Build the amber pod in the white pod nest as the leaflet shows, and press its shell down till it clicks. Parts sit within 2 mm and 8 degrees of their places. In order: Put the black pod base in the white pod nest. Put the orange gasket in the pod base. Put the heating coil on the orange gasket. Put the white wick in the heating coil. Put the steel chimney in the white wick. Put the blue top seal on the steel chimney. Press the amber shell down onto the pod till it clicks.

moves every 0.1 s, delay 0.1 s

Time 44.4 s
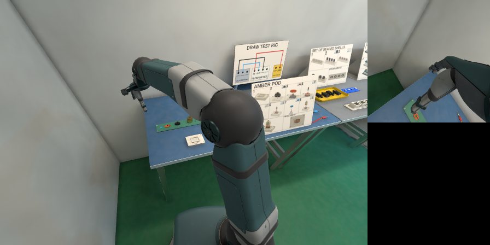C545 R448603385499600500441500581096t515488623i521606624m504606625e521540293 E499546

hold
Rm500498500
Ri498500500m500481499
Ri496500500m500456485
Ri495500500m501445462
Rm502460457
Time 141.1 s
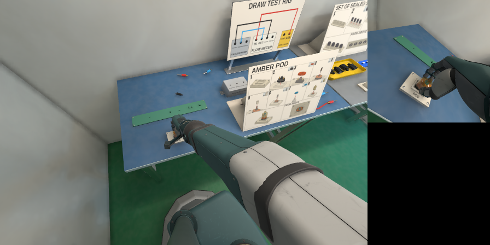C560 R494641320490599498472499596032t515523624i526570625m506570625e537530234 E564560

Rt500497500i499504500
hold
Ri499500500
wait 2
R500490499t500498500i500502500m500502500
R500478499t500494500i500507500m500507500
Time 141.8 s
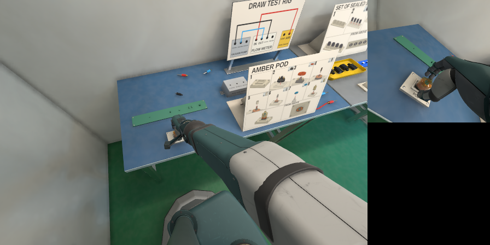C560 R494641320490599498472499596044t515517624i524576625m507576625e537530234 E564560

R501466500
R500459501
R500461500t500498500
R500466500
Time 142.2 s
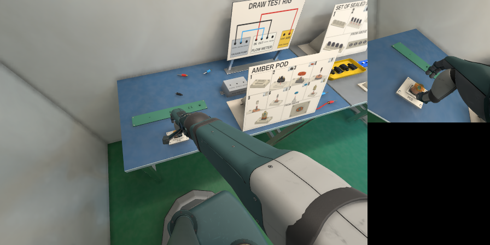C560 R494627320490599499472499596056t515512624i524583625m507583625e541528226 E564560

R500476500
R500485500
R500493500
hold
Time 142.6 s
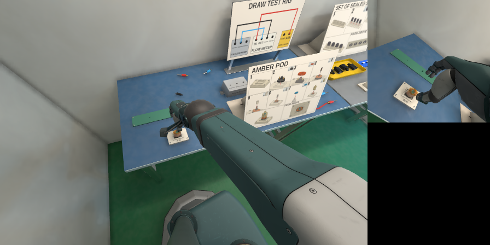C560 R494616320490599499472499596057t515511624i524583625m507583625e543527221 E564560

hold
hold
hold
hold
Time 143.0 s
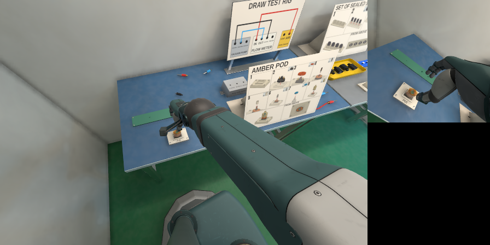C560 R494616320490599498472499596057t515511624i524583625m507583625e543527221 E564560

hold
hold
hold
hold
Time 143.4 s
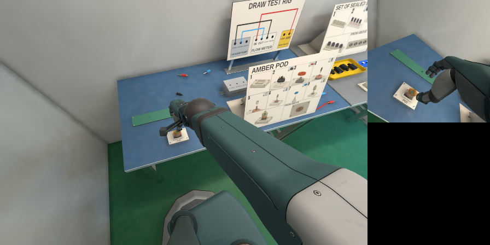C560 R494616320490599498472499596057t515511624i524583625m507583625e543527221 E564560

done
